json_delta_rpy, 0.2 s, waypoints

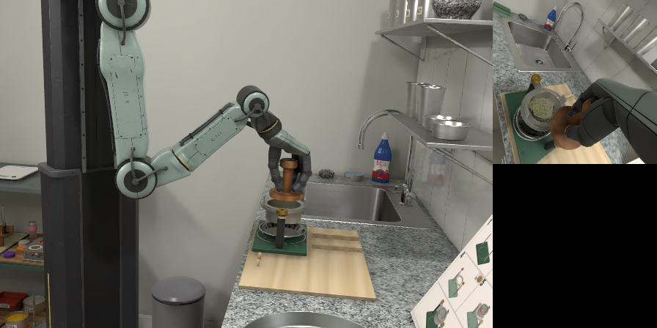R 255 390 1109, 1 1 -100, 21 98 2, 17, tips 18 36 149, 27 72 150, 5 73 150, -16 67 146. Base. Camera 1224 -584 1466, -74 63 -22, 64 77 5

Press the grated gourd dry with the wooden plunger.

{"arm": {"position": {"x": 40.4, "y": -33.4, "z": -3.1}, "rotation": {"roll": -0.4, "pitch": -0.2, "yaw": -0.1}, "grip": 0.02, "thumb": {"thumb_x": 1.2, "thumb_y": 11.3, "thumb_z": -3.1}, "index": {"index_x": -0.6, "index_y": -7.8, "index_z": -2.7}, "middle": {"middle_x": 0.5, "middle_y": -6.5, "middle_z": -2.4}}, "base": {"forward": 0.8, "left": 0.0, "turn_left": 0.0}}
